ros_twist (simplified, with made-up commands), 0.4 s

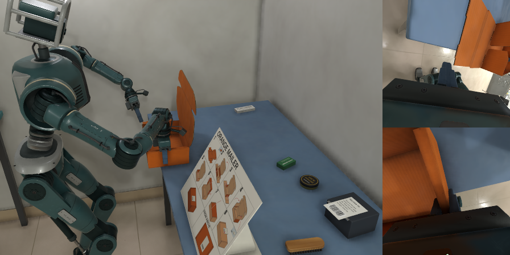R 441 -116 810, 1 -2 -100, -2 -100 2, 13. L 376 343 784, 25 -57 -78, 0 -81 59, 0. Base. Camera 299 -1402 1649, 17 87 -47, 98 -21 -2

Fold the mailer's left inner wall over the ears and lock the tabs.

right_twist: {linear: {x: 0.000, y: 0.000, z: 0.000}, angular: {x: 0.00, y: 0.00, z: 0.00}}
right_gripper: {position: 0.009}
left_twist: {linear: {x: 0.020, y: -0.031, z: -0.090}, angular: {x: 0.00, y: 0.00, z: -0.05}}
left_gripper: {position: 0.000}
cmd_vel: {linear: {x: 0.000, y: 0.000}, angular: {z: 0.000}}
